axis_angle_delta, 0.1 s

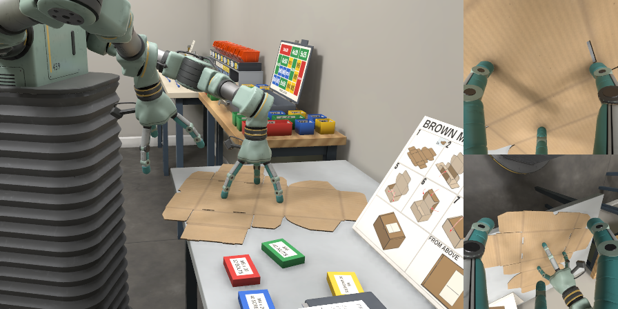R 389 -73 162, 12 38 -92, 36 85 39, 142, tips 0 -82 147, 71 41 147, -71 41 147. L 590 61 14, 0 0 -100, 1 100 0, 142, tips 0 84 146, 73 -39 146, -72 -39 146. Base. Camera 703 -1127 478, -14 95 -29, 99 15 2

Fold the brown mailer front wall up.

right position: 0.1 -0.1 0.0; rotation: 0.43 0.90 -0.09 0.1
left position: -0.2 -1.5 -0.5; rotation: 0.81 0.58 0.01 0.3; thumb: 0.0 -0.4 0.1; index: -0.3 -0.3 0.1; middle: 0.1 -0.2 0.0
base: 0.0 0.0 0.0
